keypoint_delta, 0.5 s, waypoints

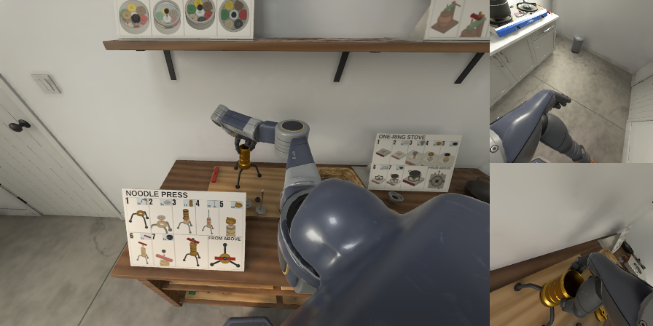R 0 479 671, -1 100 0, 87 1 49, 47, tips 14 16 124, 24 78 125, 6 78 125, -10 43 56, -22 42 51. L -557 254 -189, -19 70 69, 70 -40 59, 96, tips 15 12 123, 21 -106 124, 4 -106 125, -13 -107 122, -28 -104 102. Base. Head -47 40. Camera 687, 0 65 76, 100 0 0

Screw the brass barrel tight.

R499500500512501509492500485t504519496i499491499m500492499r500499500l501500500 L501500500499499500499500500 B500500500 E500500
